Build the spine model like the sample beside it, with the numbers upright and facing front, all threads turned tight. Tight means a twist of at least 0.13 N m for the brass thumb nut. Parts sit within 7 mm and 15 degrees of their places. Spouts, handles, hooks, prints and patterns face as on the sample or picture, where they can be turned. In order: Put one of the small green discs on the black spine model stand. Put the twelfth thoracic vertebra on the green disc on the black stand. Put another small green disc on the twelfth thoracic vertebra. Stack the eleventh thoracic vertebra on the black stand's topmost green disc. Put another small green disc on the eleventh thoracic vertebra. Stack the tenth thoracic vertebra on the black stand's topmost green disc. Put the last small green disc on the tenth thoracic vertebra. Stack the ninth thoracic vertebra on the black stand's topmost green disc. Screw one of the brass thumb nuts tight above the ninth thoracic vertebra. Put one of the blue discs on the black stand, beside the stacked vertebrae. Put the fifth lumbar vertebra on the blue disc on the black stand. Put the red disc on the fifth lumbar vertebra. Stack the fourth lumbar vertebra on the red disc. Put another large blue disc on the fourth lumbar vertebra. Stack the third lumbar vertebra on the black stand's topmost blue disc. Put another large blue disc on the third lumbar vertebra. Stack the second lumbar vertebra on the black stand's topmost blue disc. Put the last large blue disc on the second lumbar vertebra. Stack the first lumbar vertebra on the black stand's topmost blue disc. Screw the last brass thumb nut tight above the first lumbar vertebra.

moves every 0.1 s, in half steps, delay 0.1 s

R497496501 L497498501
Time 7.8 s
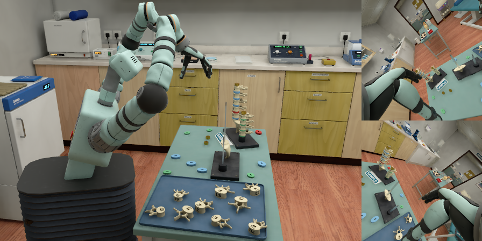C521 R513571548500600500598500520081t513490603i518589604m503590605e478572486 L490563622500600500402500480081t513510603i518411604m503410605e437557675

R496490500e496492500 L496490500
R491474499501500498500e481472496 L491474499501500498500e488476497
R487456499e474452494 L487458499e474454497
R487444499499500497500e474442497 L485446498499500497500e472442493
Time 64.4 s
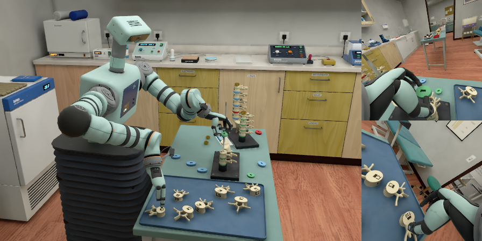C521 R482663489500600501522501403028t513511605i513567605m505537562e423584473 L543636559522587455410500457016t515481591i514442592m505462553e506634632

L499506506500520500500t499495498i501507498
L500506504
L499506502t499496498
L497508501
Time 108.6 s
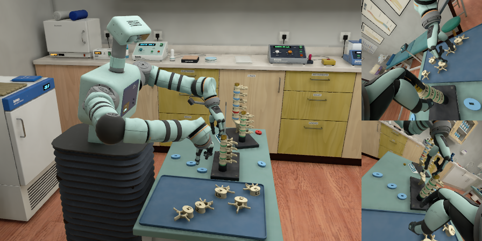C521 R520648532482597518569500573026t512513604i512565605m506537562e448592477 L536635564500600500448500585016t513482604i513444605m505462552e523612656

L505498512i499498500
L506498510i499497500
L507498511i499496500
L508498509i499495500
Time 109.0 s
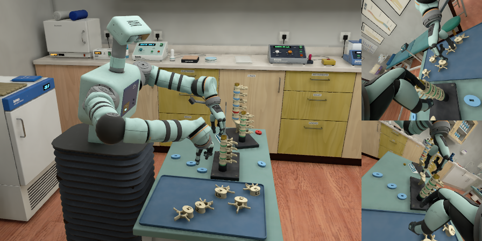C521 R520648532482597518569500573026t512513604i512565605m506537562e448592477 L538635566500600500448500585016t513482604i513445604m505462552e523612658

L510498506i499495500
L511498504i499494501
L509498501
L508498498i499493501
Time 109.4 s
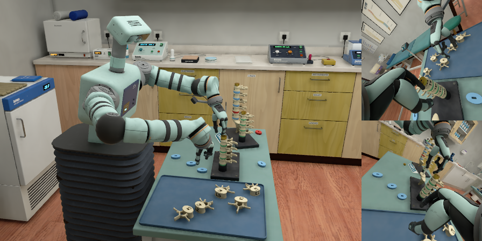C521 R520648532482597518569500573026t512513604i512565605m506537562e448592477 L540635567500600500448500585016t513482604i513444604m505462552e523612658

L509498496i499493501e499508490
L507498495i499492501
L505498491
L503496490i500495501
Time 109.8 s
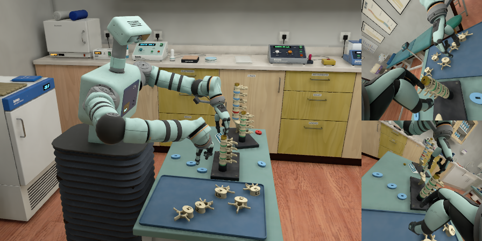C521 R520648532482597518569500573026t512513604i512565605m506537562e448592477 L543635567500600500447500585018t513482604i512440605m505462552e523613657

L501496491
L501496491
L499496490i501500500
L496496491i501502500
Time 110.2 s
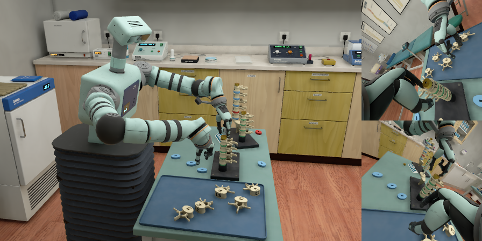C521 R520648532482597518569500573026t512513604i512565605m506537562e448592477 L544635564500600500447500585020t513482604i512436606m505462552e523613654

L496498491i501503500
L493498492i501504500
L490496494
L490496494i501504499
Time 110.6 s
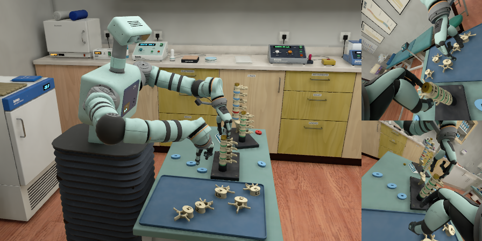C521 R520648532482597518569500573026t512513604i512565605m506537562e448592477 L543635562500600500447500585019t513482604i512437606m505462552e523612652

L489496496i501505499
L485496498i501506499
L484496500i501506499
L486498504i501507499
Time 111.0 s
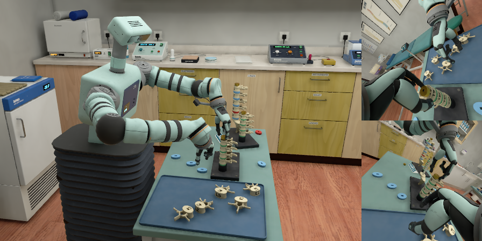C521 R520648532482597518569500573026t512513604i512565605m506537562e448592477 L541635560500600500447500585019t513482604i512437605m505462552e523612651

L487498506i501508499
L486496508
L488496509i501509499
L490498513
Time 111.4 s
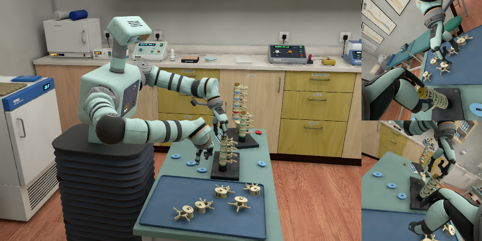C521 R520648532482597518569500573026t512513604i512565605m506537562e448592477 L538635560500600500448500585019t513482604i513439605m505462552e523612652

L492498514i500508498
L494498515
L495498516
L498498515i499501500
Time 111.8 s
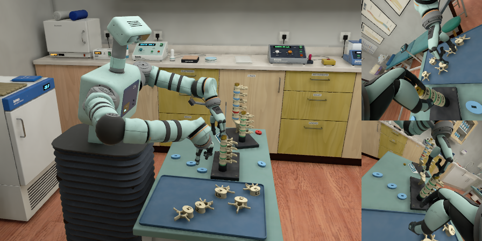C521 R520648532482597518569500573026t512513604i512565605m506537562e448592477 L537635562500600500448500585015t513482604i513446604m505462552e523613654

L499496513i499499500
L499496513i499497501
L501498514i499496501
L505498512i500496501
